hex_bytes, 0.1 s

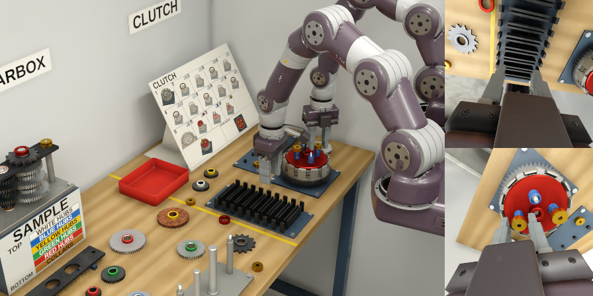R 284 904 1603, 0 100 0, -98 0 -20, 32. L 128 884 1401, 1 100 0, 54 0 84, 45. Base. Camera 1019, 0 50 87, 100 0 0

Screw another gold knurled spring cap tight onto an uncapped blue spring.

80A7FA8008098107F3FFF800800800800800800852800800800
